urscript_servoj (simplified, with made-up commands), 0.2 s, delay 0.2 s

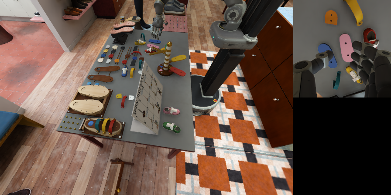R joints 30 45 15 95 -29 49 -74, 612 -186 141, -1 1 -100, 58 81 0, 45, tips 0 -35 176, 30 33 178, 0 33 178, -30 33 178. Torso joints 826. Base. Camera 616 1067 858, 6 -54 -84, -100 -8 -1
servoj([0.5238, 0.7930, 0.2668, 1.6591, -0.5036, 0.8564, -1.2941])
rq_move(180)
set_thumb([0.000, -0.035, 0.176])
set_index([0.030, 0.033, 0.178])
set_middle([0.000, 0.033, 0.178])
set_ring([-0.030, 0.033, 0.178])
set_torso([0.826])
set_base([0.000, 0.000, 0.0000])

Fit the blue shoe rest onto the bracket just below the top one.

servoj([0.6291, 0.9908, 0.3165, 1.4051, -0.6116, 0.9371, -1.7262])
set_thumb([0.000, -0.036, 0.176])
set_ring([-0.030, 0.032, 0.178])
set_base([0.000, 0.000, 0.0004])
